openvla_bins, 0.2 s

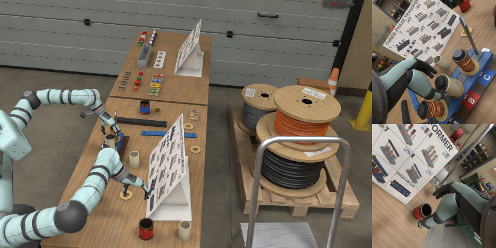R -194 274 1482, -7 81 58, 100 9 -1, 69, tips 13 -2 105, 18 80 105, 4 79 106. L -367 49 1855, -6 81 58, -94 -24 24, 46, tips 13 -10 104, 18 -70 105, 3 -67 105. Base. Camera 2085, 6 -82 -58

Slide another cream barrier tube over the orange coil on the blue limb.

162 146 131 129 119 121 219 128 128 128 128 128 128 128 128 128 129 125 126 128 128 128 177 128 130 128 128 127 128 128 126 128 128 128 128
